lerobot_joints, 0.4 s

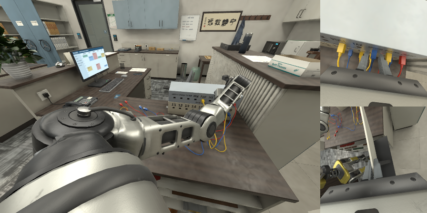R joints 131 65 -121 81 -42 88 -35, 453 -323 329, 4 58 -82, 77 -54 -35, 4. L joints 66 -5 17 41 -40 -77 37, 698 316 153, 42 42 -81, 70 -71 0, 28. Torso joints 461. Base. Head 55 35. Camera 91 72 502, 47 67 -57, 82 -57 0
{"right_j1.pos": 130.5, "right_j2.pos": 65.4, "right_j3.pos": -120.7, "right_j4.pos": 81.2, "right_j5.pos": -41.7, "right_j6.pos": 88.2, "right_j7.pos": -34.7, "right_grip.pos": 4, "left_j1.pos": 66.1, "left_j2.pos": -5.3, "left_j3.pos": 16.5, "left_j4.pos": 41.4, "left_j5.pos": -39.9, "left_j6.pos": -76.5, "left_j7.pos": 37.2, "left_grip.pos": 25, "t1.pos": 461.4, "forward.pos": 0.0, "left.pos": 0.0, "turn_left.pos": 0.0, "pan.pos": 55.1, "tilt.pos": 35.0}

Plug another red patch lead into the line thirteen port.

{"right_j1.pos": 130.5, "right_j2.pos": 65.2, "right_j3.pos": -120.6, "right_j4.pos": 80.9, "right_j5.pos": -41.3, "right_j6.pos": 88.5, "right_j7.pos": -34.5, "right_grip.pos": 0, "left_j1.pos": 63.1, "left_j2.pos": -9.4, "left_j3.pos": 15.0, "left_j4.pos": 59.0, "left_j5.pos": -42.5, "left_j6.pos": -89.9, "left_j7.pos": 33.7, "left_grip.pos": 25, "t1.pos": 461.5, "forward.pos": -0.1, "left.pos": 0.0, "turn_left.pos": 0.0, "pan.pos": 55.0, "tilt.pos": 35.0}
